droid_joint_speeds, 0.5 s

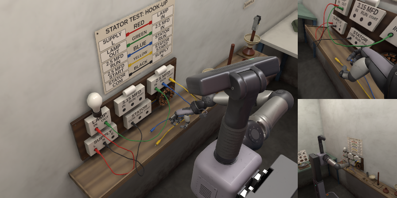R joints 129 96 29 118 -66 -31 -15, 399 -214 108, -9 45 -89, 91 39 11, 10, tips 15 24 90, 14 56 91, 6 37 62, -8 34 55. Torso joints 822. Base. Camera -167 515 1181, 52 -50 -70, -70 -71 -1

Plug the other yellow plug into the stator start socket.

[-0.95, -0.79, 0.51, -0.44, 1.02, 0.46, -0.25, 0.88, 0.000, 0.000, 0.000, 0.000, 0.000, 0.000, 0.000, 0.000, 0.000, 0.000, 0.000, 0.000, 0.000, 0.000, 0.000, 0.000]
